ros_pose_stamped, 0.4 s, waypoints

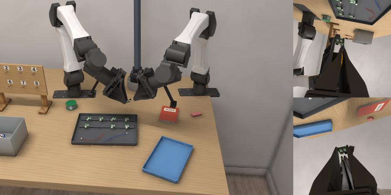R 310 -70 974, 21 81 -55, -96 29 6, 17. L 331 -23 995, -23 -84 -49, 97 -25 -3, 4. Camera 1278 -79 1646, -82 8 -56, 8 100 3
right_pose: {position: {x: 0.3101, y: -0.0699, z: 0.9738}, orientation: {x: -0.514, y: 0.716, z: 0.303, w: 0.363}}
right_gripper: {position: 0.0169}
left_pose: {position: {x: 0.3306, y: -0.0225, z: 0.9951}, orientation: {x: 0.677, y: 0.534, z: -0.408, w: 0.299}}
left_gripper: {position: 0.0037}

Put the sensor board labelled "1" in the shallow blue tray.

right_pose: {position: {x: 0.3085, y: -0.0794, z: 0.9569}, orientation: {x: -0.503, y: 0.746, z: 0.285, w: 0.330}}
right_gripper: {position: 0.0136}
left_pose: {position: {x: 0.3372, y: -0.0118, z: 1.0060}, orientation: {x: 0.676, y: 0.536, z: -0.401, w: 0.309}}
left_gripper: {position: 0.0000}
